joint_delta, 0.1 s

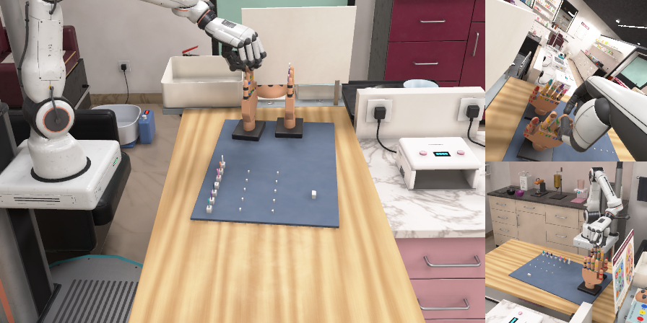R joints -41 5 107 -71 58 75, 599 290 220, 23 0 -97, 93 -29 22, 0, tips 24 50 155, 26 77 157, 9 62 105, -14 57 93, -30 55 84. Torso joints 441. Base. Camera 714 -1308 823, -8 86 -50, 100 8 -2

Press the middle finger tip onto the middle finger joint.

Rt501510494i502490494m500500495r500500497l501501496 B500500500
